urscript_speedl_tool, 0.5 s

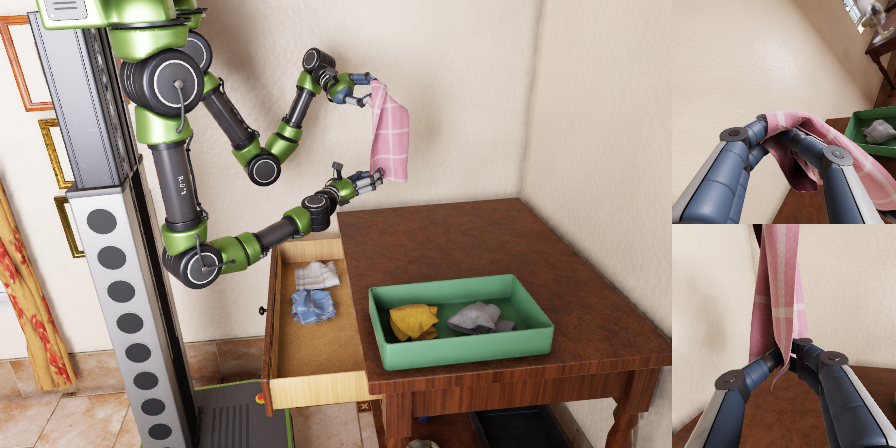R 89 495 1329, 89 -17 42, 42 0 -91, 0, tips 0 -5 146, 12 4 147, -12 3 147. L 96 270 1351, 82 0 -57, -37 76 -53, 0, tips 0 1 142, 12 -2 146, -12 -5 149. Base. Camera 1542, -2 43 90, 100 5 0

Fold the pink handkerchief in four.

speedl(in_tool([0.008, 0.000, -0.010, 0.00, 0.01, 0.00]), a=5) # right
rq_move(255) # right
set_thumb([0.000, 0.000, 0.000]) # right
set_index([0.000, 0.000, 0.000]) # right
set_middle([0.000, 0.000, 0.000]) # right
speedl(in_tool([0.013, 0.003, -0.006, 0.00, 0.00, 0.01]), a=5) # left
rq_move(255) # left
set_thumb([0.000, 0.000, 0.000]) # left
set_index([0.000, 0.000, 0.000]) # left
set_middle([0.000, 0.000, 0.000]) # left
set_base([0.022, 0.006, 0.003])
